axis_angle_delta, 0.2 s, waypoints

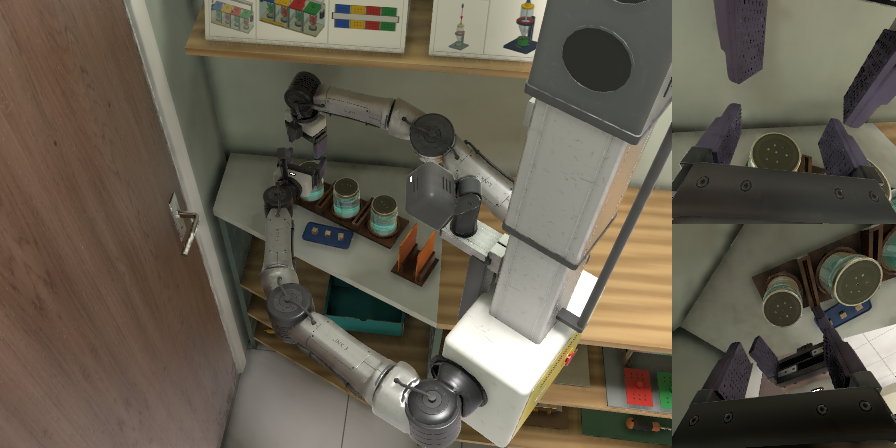R 713 -170 207, 0 0 -100, -100 4 0, 78. L 710 -158 154, 31 -95 -8, -95 -31 0, 84. Base. Camera -199 741 1540, 41 -45 -79, -77 -64 -3

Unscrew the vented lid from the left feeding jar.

right position: 0.1 0.0 -1.1
left position: 0.1 -0.3 -1.2
